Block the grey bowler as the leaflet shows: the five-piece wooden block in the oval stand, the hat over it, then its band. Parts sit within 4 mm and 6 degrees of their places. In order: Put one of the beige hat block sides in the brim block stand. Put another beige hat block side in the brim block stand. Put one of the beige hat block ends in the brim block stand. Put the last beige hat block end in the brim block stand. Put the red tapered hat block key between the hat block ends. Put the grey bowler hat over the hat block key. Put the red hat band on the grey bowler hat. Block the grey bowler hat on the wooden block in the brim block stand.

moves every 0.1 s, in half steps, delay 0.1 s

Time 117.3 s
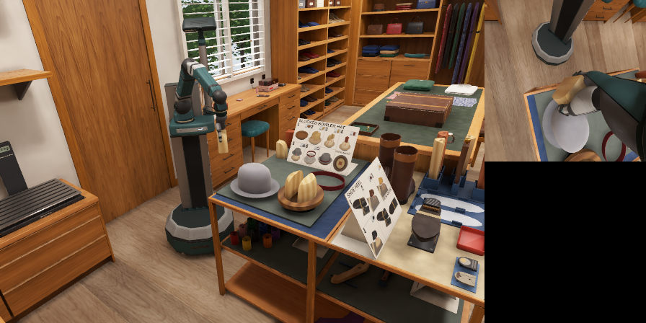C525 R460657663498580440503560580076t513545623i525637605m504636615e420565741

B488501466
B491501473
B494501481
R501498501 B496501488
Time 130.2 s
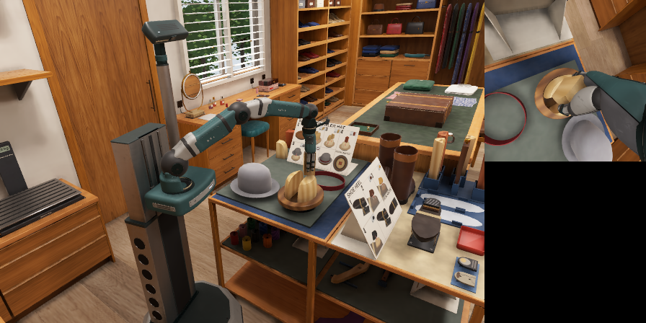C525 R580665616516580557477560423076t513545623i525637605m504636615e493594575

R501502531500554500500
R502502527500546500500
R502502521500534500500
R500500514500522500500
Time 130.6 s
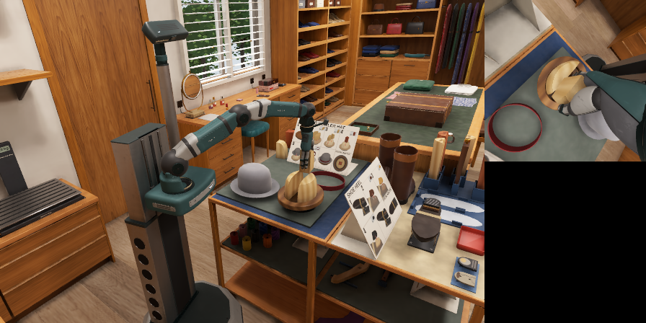C525 R581666622536580547450559437076t513545623i525637605m504637615e494598579

R500500506499512501500
R500498500
R499498499500500500500
R499498499
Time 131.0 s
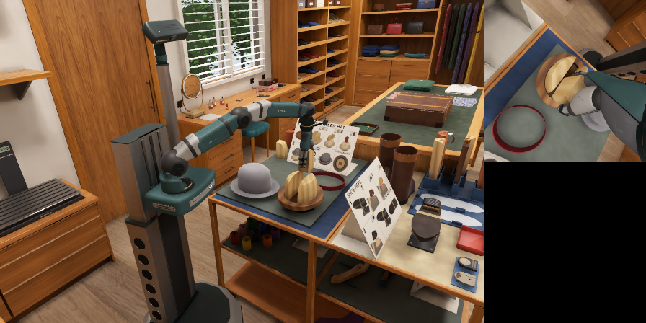C525 R582667624539581544445559441076t513545623i525637605m504636615e494601581

hold
hold
R497506497500502500500
R493512496501502499500
R494514497
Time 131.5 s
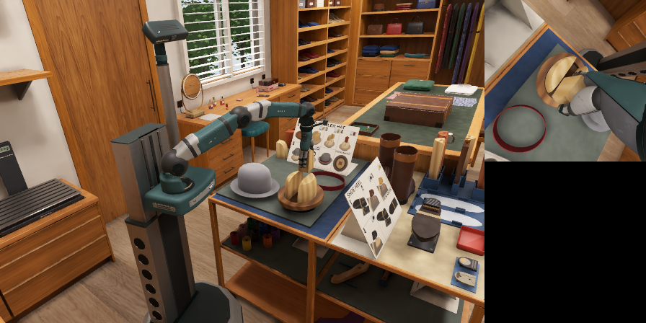C525 R581667623540581544445559441076t513545623i525637605m504636615e494600580

R497512497
R499514499
R499512499
R499506499
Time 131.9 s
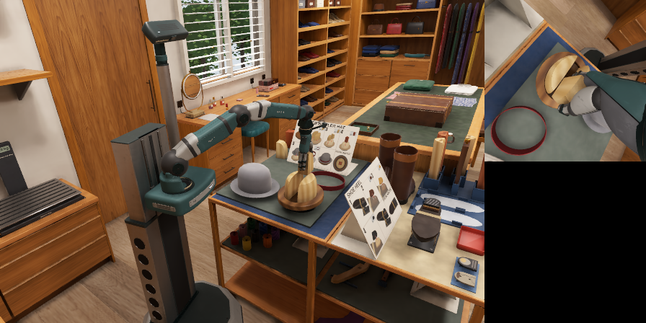C525 R581670623541580544446560441076t513545623i525637605m504636615e493599580

hold
hold
R497514500
R497530500500498500500
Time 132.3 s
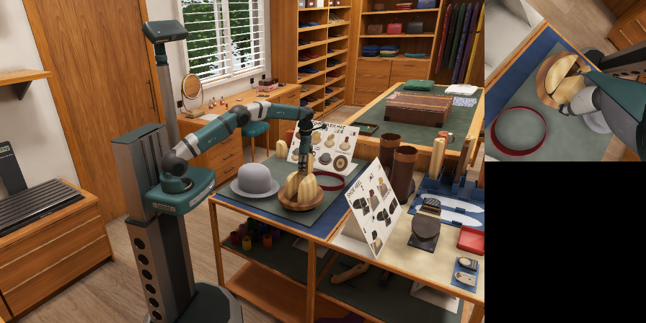C525 R581671623541580544446560441076t513545623i525637605m504636615e494599580

R497546500
R499556499500498500500
R499564499
R499568499
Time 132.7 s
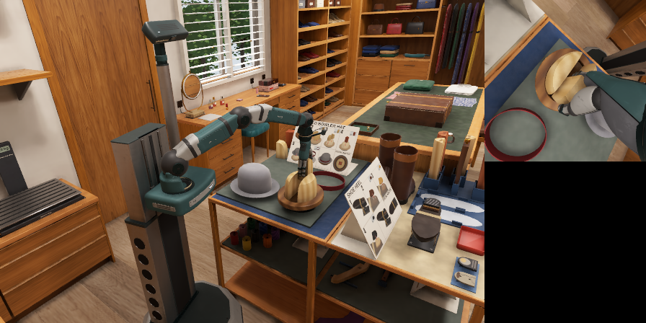C525 R581681623540580545446560441076t513545623i525637605m504636615e494601581

R500560500
R499548499
R499536499
R500530500
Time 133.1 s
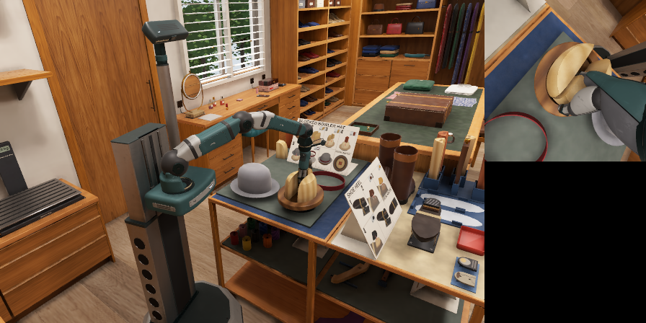C525 R581694623540580545447560441076t513545623i525637605m504636615e496607582

R501522501
R502516504
R502508504
hold
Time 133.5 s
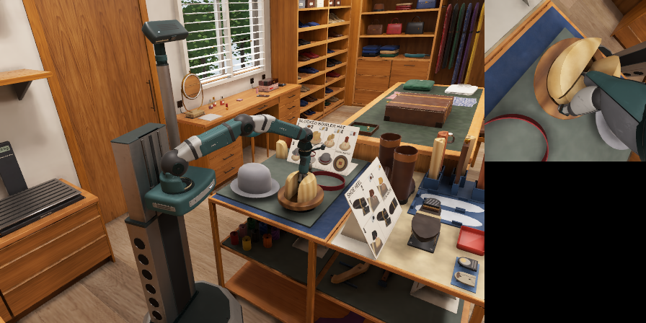C525 R581699624540580545446560441076t513546623i525637605m504637615e497610582

hold
Rt498490503i500498502m500505497
Rt497478504i499497503m500508494
Rt501479504i499496504m500509493
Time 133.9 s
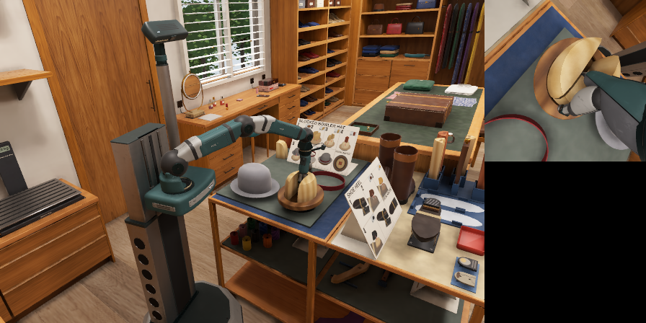C525 R581699624539580544446559440079t513543624i525636605m504638614e498611583

Rt505490501m500509493
Rt504495500m500505496
Rt501495500i500501500m500500501
Rt499493500i501504496m500493506
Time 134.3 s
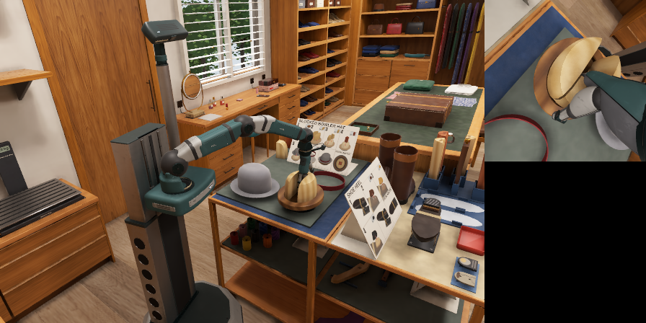C525 R581699624540580545446560440096t516526627i524632609m504648606e498611583

Rt498493500m500490508
Rt499494500m500490507
Rt500494500i501504496m500492505
Rt501494500m500496502
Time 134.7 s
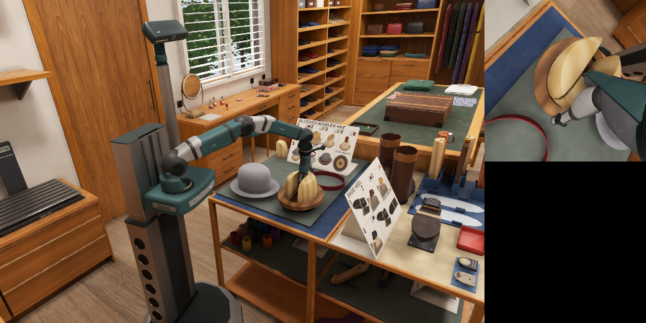C525 R581699624540580545446560440096t514518627i525634608m504638615e498611583

Rt501494500m500502499
R501500501t499494499i500504496m499507495
R499484499t497495499m499508494
R498466496t498494499i500503497m500505496
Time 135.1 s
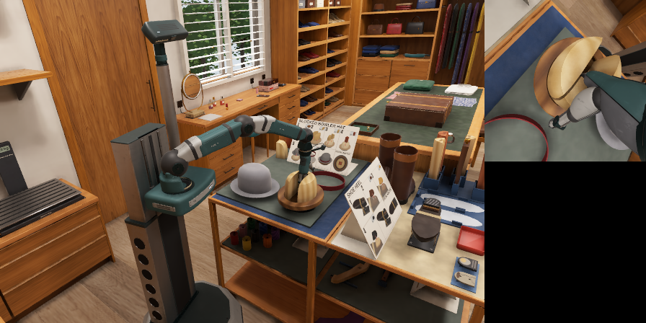C525 R581699624540580545446560440096t515511627i525636606m504641613e498611583

R498438496t499493499i500502498m500501500
R499418499t501493499
R500406500t501494500i500501499
R500404497t501496500m500499501
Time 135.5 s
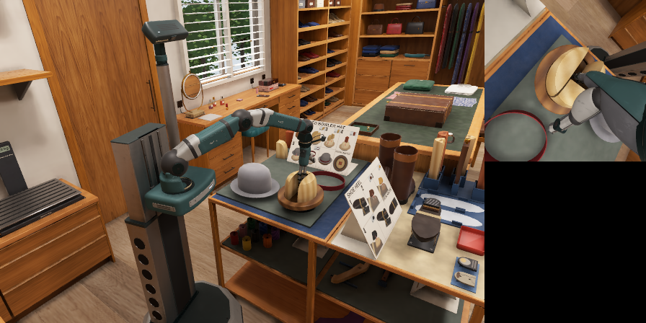C525 R581685623540580545447560441096t514503626i525636605m504643611e495604581

R494412480500492500500t502497499
R486430457500480500500t499497499
R477460428500468500500t500497499
R469488405500458500500t502497500
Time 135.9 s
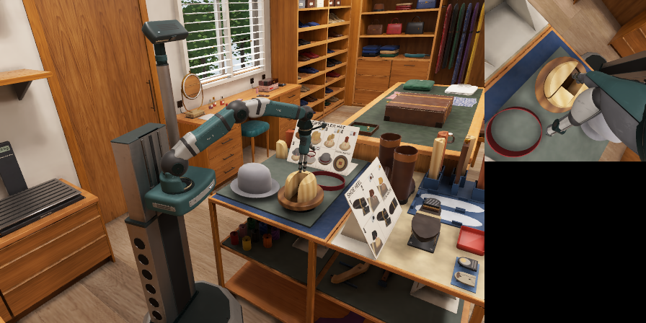C525 R578668617536580549453561436096t514499625i525636605m504643612e492593577

R467500395499454501500t502497500
R466502393499454501500t502497500
R466504396499454501500t498497499
R466502396500452500500t496498499
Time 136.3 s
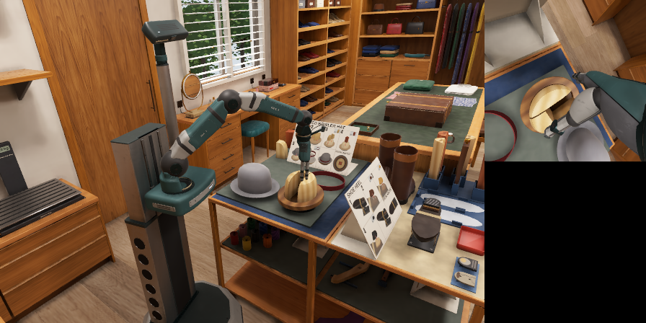C525 R570668596518580558477560424096t516496625i525636605m504643612e485579566

R466502396500452500500
R465502395499454501500t499498500
R466504396499454501500t501498500
R468504398499454501500t500499500
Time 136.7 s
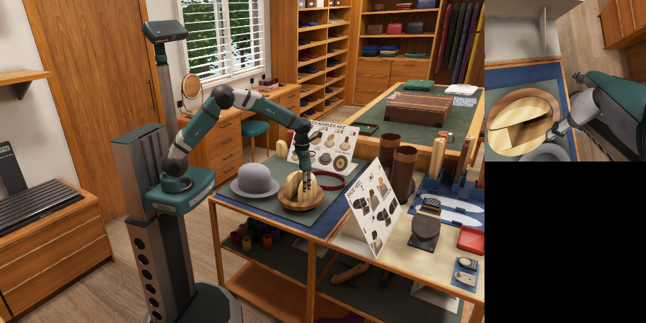C525 R562668573497580560505560420096t513494625i525636605m504643612e480571555

R468502398499452501500t499502500
R466502399500452500500t499502500
R466502399500452500500
R466504399500454500500t500499500
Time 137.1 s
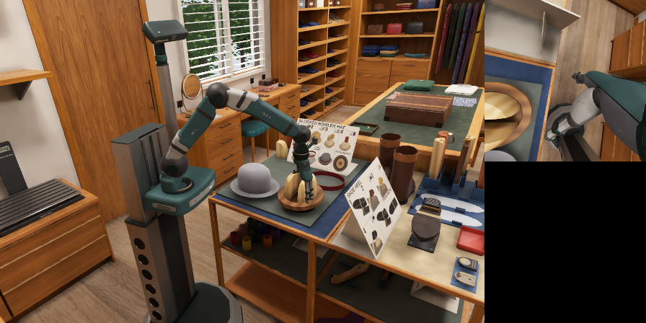C525 R554669551477580555532560427096t512495624i525636605m504643612e476567545

R466502399500454500500t501498500
R465502401500452500500t500498500
R466502399500452500500t500501500
R468504406501456501500
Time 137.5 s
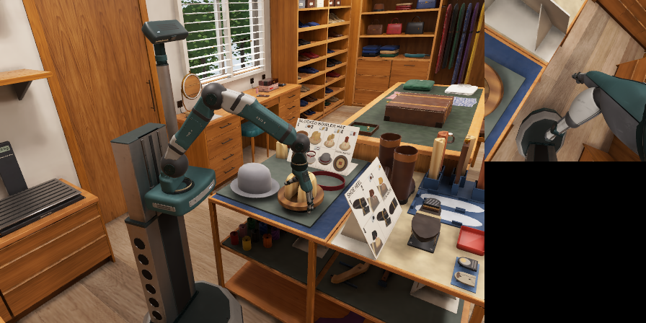C525 R546670529459580544555560442096t513493624i525636605m504643612e473566537

R479502441501472501500t500502500
Rt500501500
R500500500500498500500t500499500
Rt501498500
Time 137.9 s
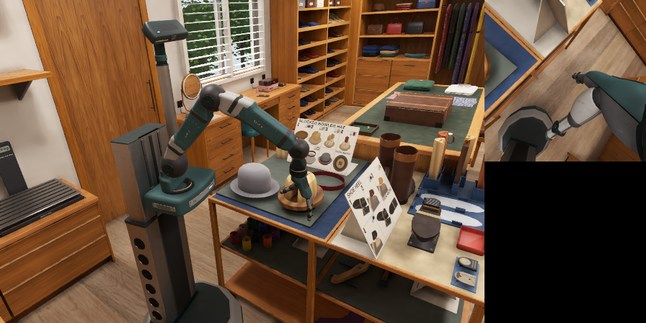C525 R542670519452580536564560452096t513495624i525636605m504643612e472566532

R498500493500496500500t500498500
R485500458500480500500t499500500
R471502423500464500500t499502500
R465504403500456500500t500502500
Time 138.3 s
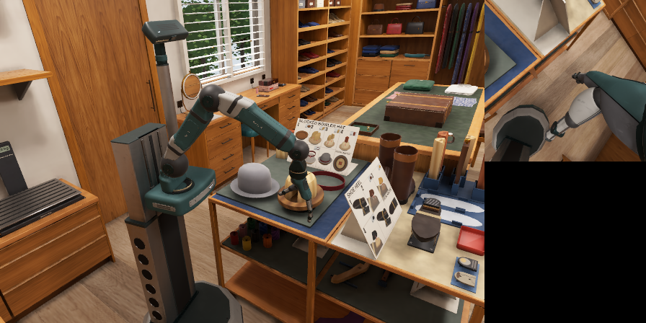C525 R539670513449580531568560458096t512494625i525636605m504643612e472566531

R463504399500454500500
R465502401500452500500t500499500
R462502401500452500500t501498500
R462502401500452500500t500498500
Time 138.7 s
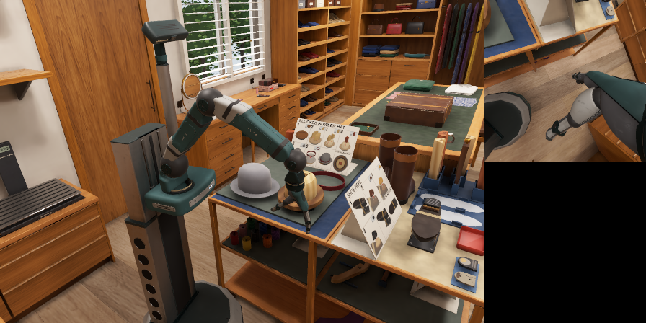C525 R532671493442580515577560480096t513495625i525636605m504643612e471567522

R462502401500452500500t500500499
R463504402500452500500t500502500
R463504402500454500500t500502500
R462502401500454500500t501499500
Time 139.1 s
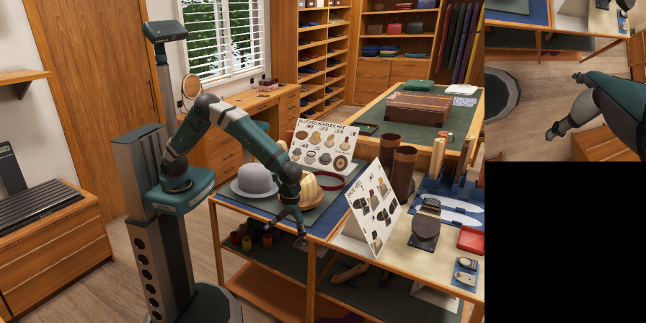C525 R523671469440580491579560512096t513495624i525636605m504643612e469570514

R461502402500452500500t502498500
R461502402500452500500t501498500
R461502402500452500500t499499500
R459504401500452500500t498500500
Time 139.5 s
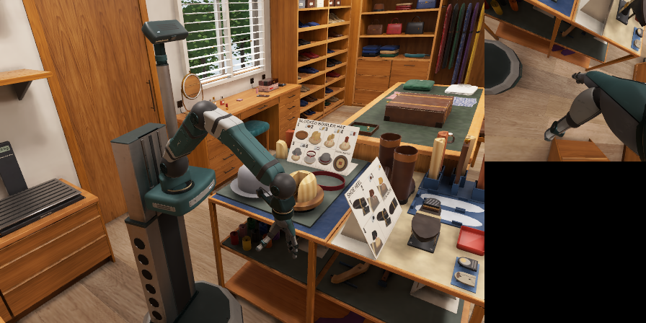C525 R514672447447580471570560538096t514493624i525636605m504643612e467574505

R459504401500454500500t499501500
R459502401499454499500t500502500
R460502399499452499500
R459502401500452500500t499500500
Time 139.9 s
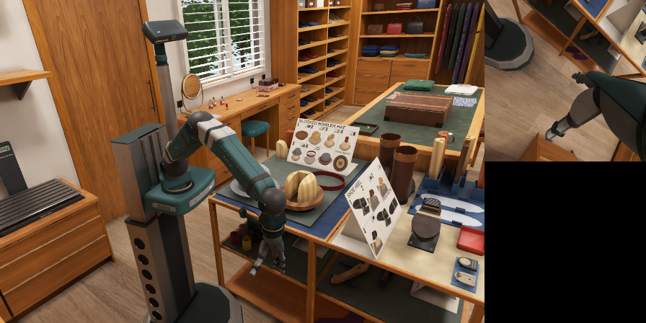C525 R506673425460580455553560560096t513494624i525636605m504643612e464580495

R459504401500454500500t500499500
R462504406499458499500
R467502419499462499500
R474500440499470499500
